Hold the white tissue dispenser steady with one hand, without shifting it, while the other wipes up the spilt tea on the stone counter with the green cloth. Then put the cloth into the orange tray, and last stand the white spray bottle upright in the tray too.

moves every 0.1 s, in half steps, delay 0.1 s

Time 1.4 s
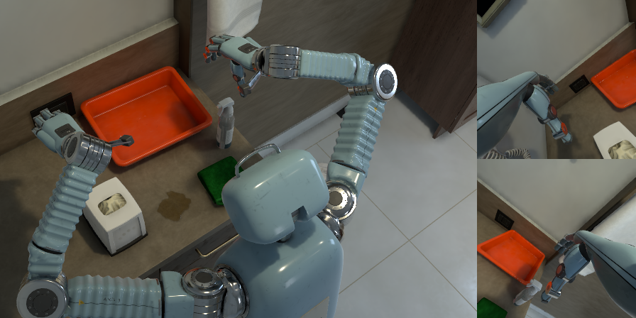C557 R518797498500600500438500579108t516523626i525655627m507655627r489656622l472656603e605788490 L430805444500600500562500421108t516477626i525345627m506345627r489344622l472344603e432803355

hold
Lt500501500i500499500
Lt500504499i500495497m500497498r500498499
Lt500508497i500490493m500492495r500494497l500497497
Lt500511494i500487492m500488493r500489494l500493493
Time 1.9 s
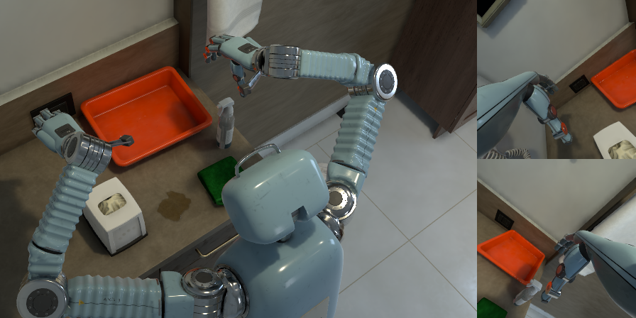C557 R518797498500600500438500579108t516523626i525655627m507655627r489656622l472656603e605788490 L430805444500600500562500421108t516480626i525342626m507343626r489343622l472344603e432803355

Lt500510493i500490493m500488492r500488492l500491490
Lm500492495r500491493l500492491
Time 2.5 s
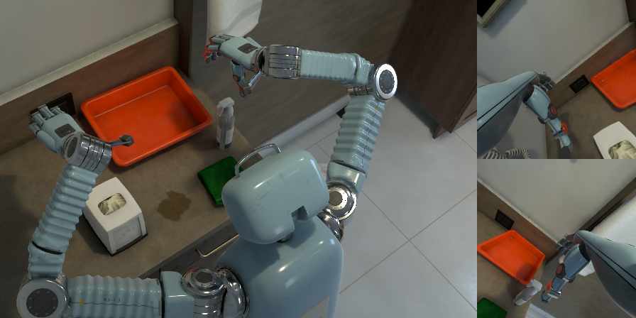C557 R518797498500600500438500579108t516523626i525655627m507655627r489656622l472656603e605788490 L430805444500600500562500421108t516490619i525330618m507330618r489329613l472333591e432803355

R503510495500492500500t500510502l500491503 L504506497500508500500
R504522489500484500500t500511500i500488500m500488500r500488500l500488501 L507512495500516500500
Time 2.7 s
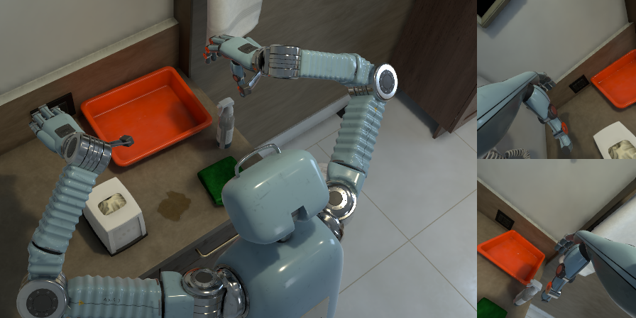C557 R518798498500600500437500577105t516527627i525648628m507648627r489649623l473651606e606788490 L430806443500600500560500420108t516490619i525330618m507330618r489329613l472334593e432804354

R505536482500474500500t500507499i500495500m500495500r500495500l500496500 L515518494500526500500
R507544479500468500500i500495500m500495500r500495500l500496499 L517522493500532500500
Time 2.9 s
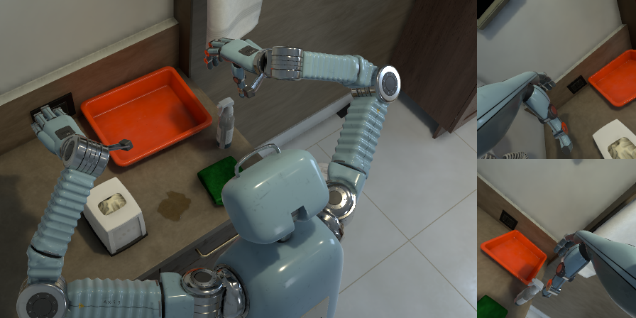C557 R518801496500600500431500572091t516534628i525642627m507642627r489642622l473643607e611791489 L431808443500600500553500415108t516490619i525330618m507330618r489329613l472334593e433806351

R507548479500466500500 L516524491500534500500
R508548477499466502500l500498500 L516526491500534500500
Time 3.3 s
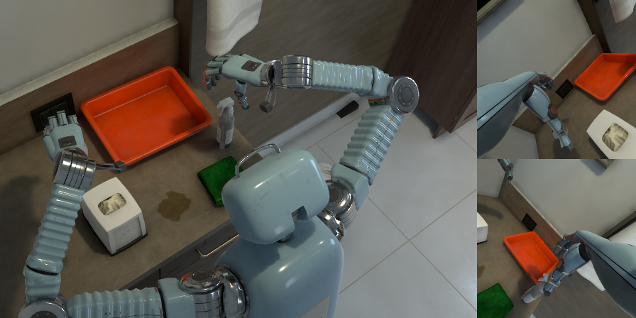C557 R520812491500600500414500552086t516535627i525638627m506638627r489639622l473642606e624794483 L435813441499600500529500404108t516490619i525330618m507330618r489329613l472334593e434810343

R507548479500464500500t500500499 L515524493499534497500
R507548479499466502500t500502500i500497500m500498500 L515526493501534498500
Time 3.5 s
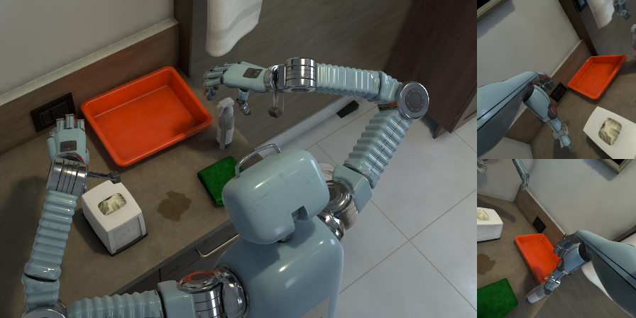C557 R520816490500600500409500542085t516537627i525638627m506638627r489639622l473642606e626794482 L436815441499600499519499402108t516490619i525330618m507330618r489329613l472334593e434811343

R508548477499466502500t501500500i500499500m500499500 L518526492500534500500
R507548479500466500500t500504501i500497501m500498500 L518526492498534499500
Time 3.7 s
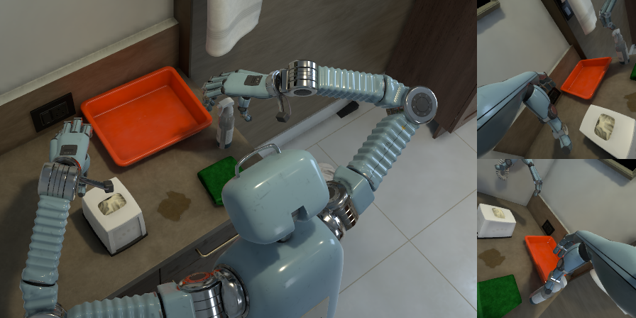C557 R521823487500600500404500526082t516538627i525637627m506637627r489639622l473642606e632793477 L438819440500600500502500400108t516490619i525330618m507330618r489329613l472334593e434816341

R507548479498466499500t500502500i500501500m500501500 L515526493498534499500
R507548479498466499500 L515526493500534500500
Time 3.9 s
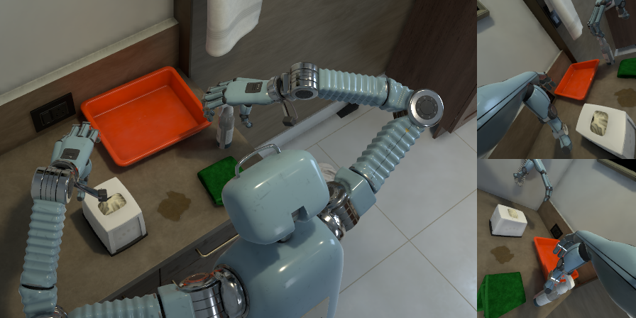C557 R522828484500600501401500513081t516539627i525636628m506637627r489639622l473642606e634793475 L441822439500600500488500401108t516490619i525330618m507330618r489329613l472334593e434820342

R507546479500466500500 L515526493499534502500
R507546479499466502500 L517526493497534501500
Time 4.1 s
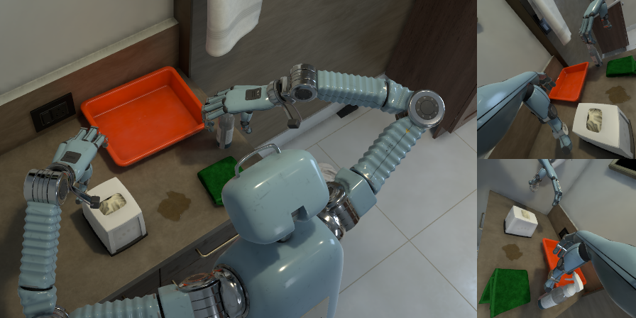C557 R523834482500600500400500500080t516540627i525637627m506638627r489639622l473642606e634794475 L442825438499600500475500403108t516490619i525330618m507330618r489329613l472334593e433823343

R507548479497466501500 L517526493498534499500
R507548479498466499500 L517526493498534499500
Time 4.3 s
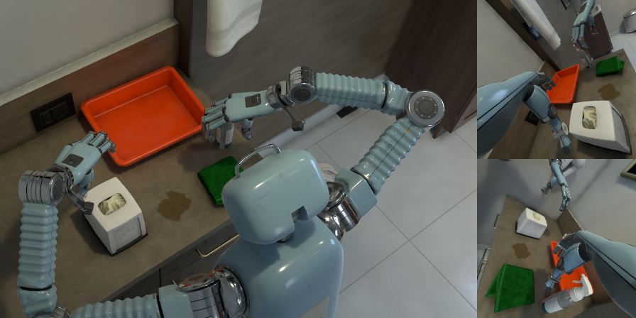C557 R523838480500600500401500489080t516541627i525637627m506638627r489639622l473642606e634795475 L443827437499600499466499406108t516490619i525330618m507330618r489329613l472334593e433825344

R507548479501466498500 L516526491498534499500
R507548479500466500500 L516524491500534500500
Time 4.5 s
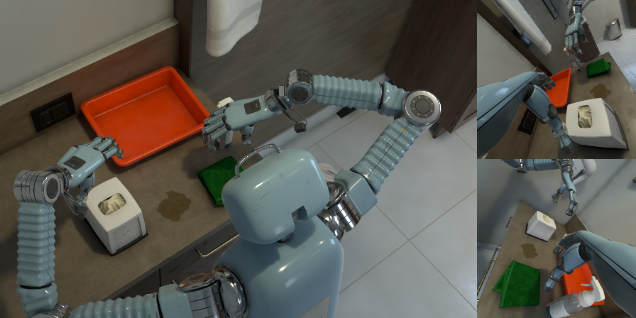C557 R524844477500600500404500473080t516541627i525637627m506638627r489639622l473642606e633799478 L446831436499600499450499413108t516490619i525330618m507330618r489329613l472334593e433829348

R508548477500466500500e484530521 L515524493499534502500
R508546477500466500500e481532522 L517524493497532501500
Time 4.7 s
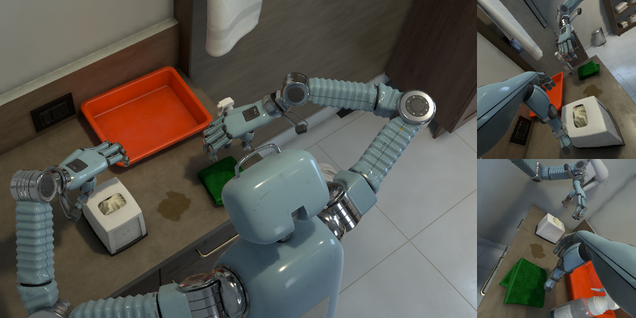C557 R525850474500600500408499460080t516541627i525637627m506638627r489639622l473642606e631803481 L448834436499600500439499421108t516490619i525330618m507330618r489329613l472334593e433831351

R506544481500468500500e479536522 L515524493498532499500
R507538483500474500500 L513520493500526500500
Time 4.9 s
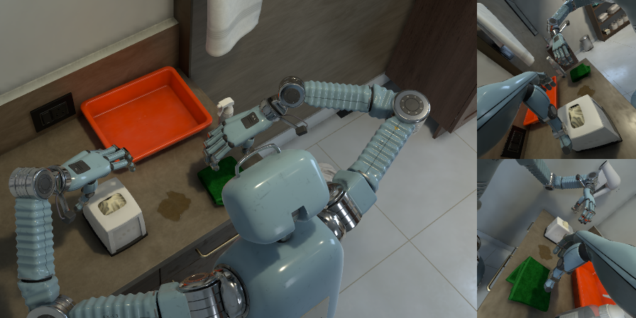C557 R526855472499600500414499449080t516541627i525637627m506638627r489639622l473642606e629807483 L450836435499600499429498429108t516490619i525330618m507330618r489329613l472334593e433833354

R504524489501482498500 L509514496500518500500
R504512493501490498500 L506506497
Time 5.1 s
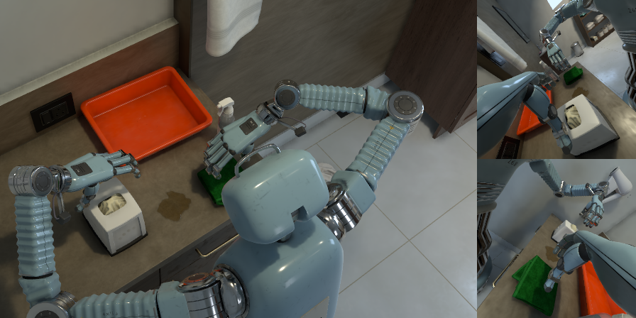C557 R526858471499600500418499442080t516541627i525637627m506638627r489639622l473642606e628809484 L450838434499600499424499435108t516490619i525330618m507330618r489329613l472334593e433834355

L503502499498502499500
hold
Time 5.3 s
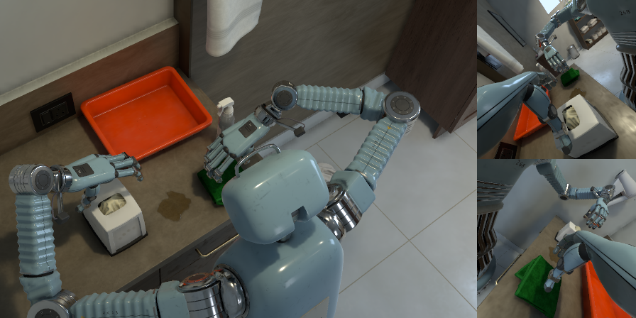C557 R527860470500600500421500438080t516541627i525637627m506638627r489639622l473642606e627810485 L451839434499600499421499438108t516490619i525330618m507330618r489329613l472334593e433834356

hold
R497512501 L497516501
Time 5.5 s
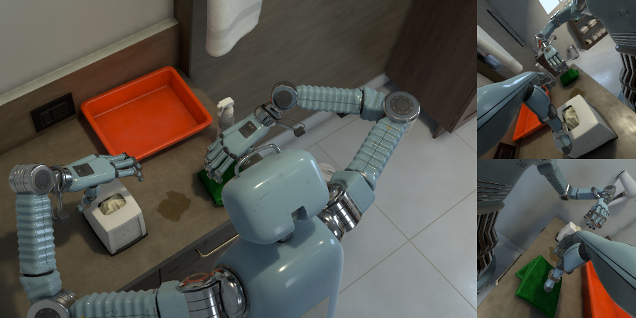C557 R527860470500600500421500438080t516541627i525637627m506638627r489639622l473642606e627810485 L451839434499600499421499438108t516490619i525330618m507330618r489329613l472334593e433834356

R496528500 L495536504
R491552500 L495560509
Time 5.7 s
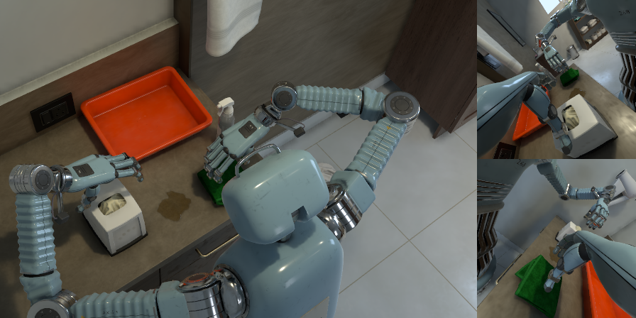C557 R526861470500600500421500439080t516541627i525637627m506638627r489639622l473642606e627811485 L451840434499600499421499438108t516490619i525330618m507330618r489329613l472334593e433835356

R488568500 L495574509
R493566501 L499564506
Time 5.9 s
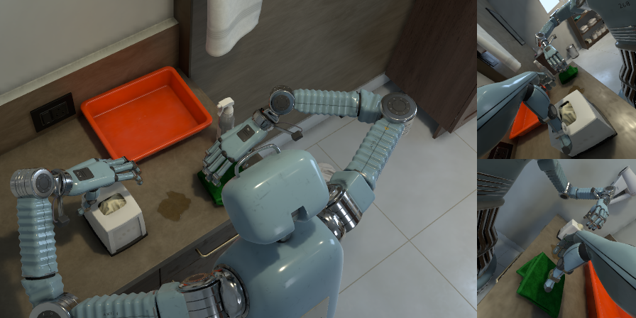C557 R525869470500600500421500439080t516541627i525637627m506638627r489639622l473642606e625817487 L450849435499600499421499438108t516490619i525330618m507330618r489329613l472334593e435841354

R497552501 L503540504501498503500
R501536498 L504516500
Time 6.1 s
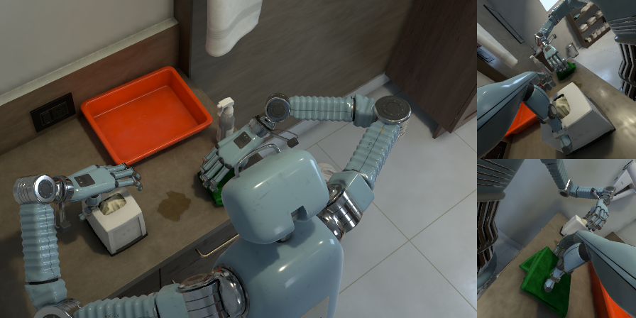C557 R524876470500600500421500439080t516541627i525637627m506638627r489639622l473642606e624820487 L450856436499600499422499438108t516490619i525330618m507330618r489329613l472334593e436843353

R501524498 L503504499500500500500
R502512501 L500500500
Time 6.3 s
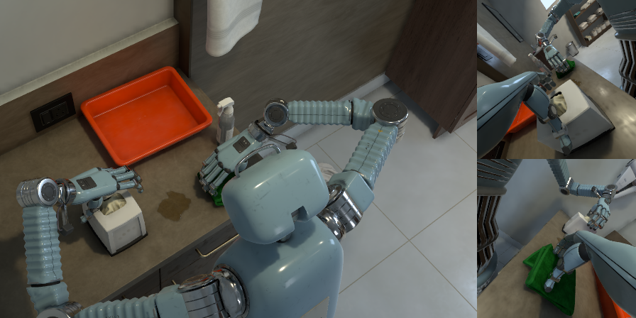C557 R524879470500600500421500439080t516541627i525637627m506638627r489639622l473642606e624821487 L451857436498600499422498438108t516490619i525330618m507330618r489329613l472334593e436843353

Rt500499500i500501500
R502506501
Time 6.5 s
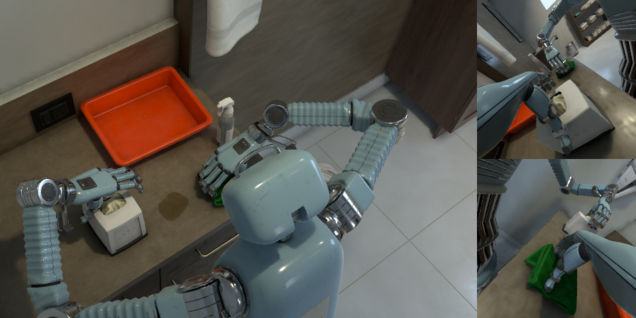C557 R524879470500600500421500439080t516541627i525637627m506638627r489639622l473642606e624821487 L450857436499600499422498438108t516490619i525330618m507330618r489329613l472334593e436844353

Rt500505500i500495500m500495500r500495500l500495500 Lt500495503i500506504m500506504r500506504l500505506
Lt500490507i500512508m500512508r500512508l500510510
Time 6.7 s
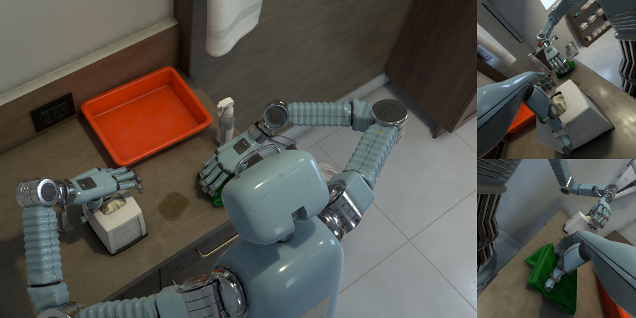C557 R524879470500600500421500439080t516541627i525637627m507638627r489639622l473641606e624821487 L450857436499600499422498438108t516490619i525330618m507330618r489329613l472335593e436844353

Ri500494500m500495500r500495500l500496500 Lt500489507m500512508r500512508l500510510
Rt500505500i500494500m500495500r500495500l500496500 Lt500487504i500511506m500512506r500512506l500508507
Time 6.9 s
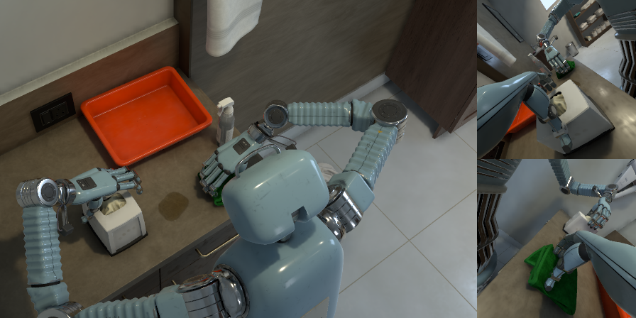C557 R524880470500600500421500439072t516545628i525634627m507634627r489635622l473637607e624822487 L450857436499600499422498438108t516483625i525338623m507338623r489337618l473343602e436844353

Rt500505500i500494500m500495500r500495500l500496500 Lt500490500i500511503m500512502r500512503l500505502
Rt500505500i500494501m500495501r500495500l500496500 Li500511502m500512501r500512501l499504500
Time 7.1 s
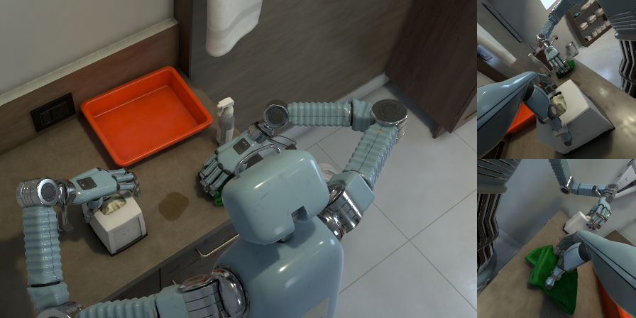C557 R524880470500600500421500439069t516546628i525632627m507632627r489633622l473636607e624822487 L450857436499600499422498438108t516478626i525342626m507343626r489342621l473348606e436844353

Rt500505500i500494501m500495501r500495500l500496500 Lt500497500i500511500m500511500r500510500
Rt500505500i500494501m500495501r500495500l500496500 Lt500504500i500499501m500499501r500501500l499498499
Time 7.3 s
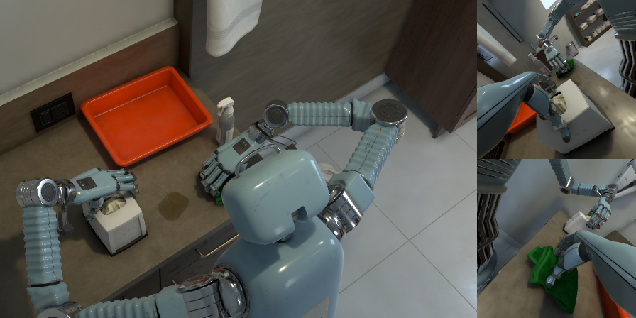C557 R524880470500600500421500439061t516550628i525627627m507629627r489629622l473632607e624822487 L450857436499600499422498438104t516472628i525351627m506351627r489351622l473352607e436844353

Rt500505500i500495500m500495500r500495500l500496500 Lt500507498i500498502r500501500
Rt500505500i500495500m500495500r500495500l500496500 Lt500504499i500498501r500498500
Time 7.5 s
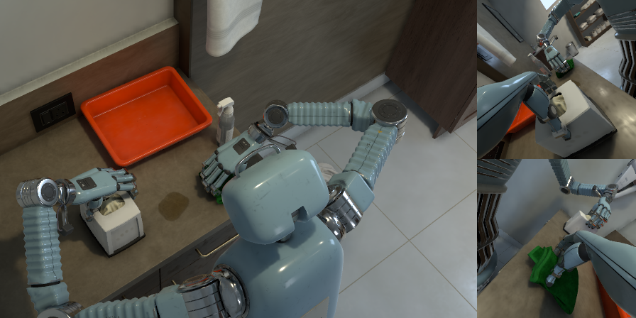C557 R524880470500600500421500439056t516552628i525624628m506625627r489626622l473629607e624821487 L450857436499600499422498438107t516475627i525351628m506352628r489353622l472350606e436844353

Rt500505500i500495500m500495500r500495500l500496500 Lt500499501i500506501m500504500r500501500l501504500
Rt500505500i500495500m500495500r500495500l500496500 Lt500496501i500506500r500501500
